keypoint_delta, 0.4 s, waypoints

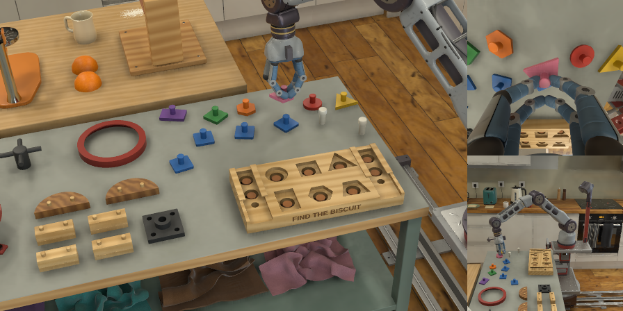R 84 1043 1562, 3 99 -17, 97 1 23, 9, tips 18 -13 146, 18 12 147, -18 5 144, -18 -6 144. Base. Camera 1126, -3 62 78, 100 5 0

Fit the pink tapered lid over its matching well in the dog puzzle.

R519500445531499500506499512t500513495i500481491m500489495r500510495
